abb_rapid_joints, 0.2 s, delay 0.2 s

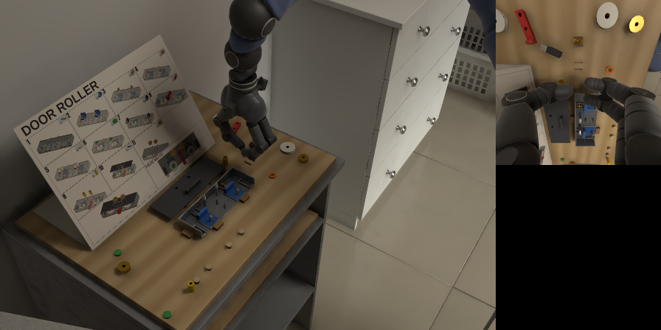R joints 21 126 -55 121 -49 15 -1, 326 -772 81, 1 0 -100, -23 97 0, 16, tips 0 -20 159, 15 18 160, -15 19 161. Torso joints 625. Base. Camera 956 56 1023, -44 -57 -69, -79 61 0
MoveAbsJ [21.1,125.6,-55.0,120.5,-48.7,14.5,-0.6], vmax, fine, tool0;
g_MoveTo 16.2;
Set_thumb [0.0,-20.2,158.6];
Set_index [15.2,18.0,159.9];
Set_middle [-15.2,19.0,160.6];
Set_torso [625.5];
Set_base [0.0,0.0,0.0];

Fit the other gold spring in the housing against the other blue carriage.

MoveAbsJ [25.4,127.4,-66.0,120.8,-43.9,12.8,5.0], vmax, fine, tool0;
g_MoveTo 16.4;
Set_thumb [0.0,-21.0,158.6];
Set_index [15.2,18.2,159.8];
Set_middle [-15.2,18.8,160.6];
Set_base [0.1,0.0,0.0];
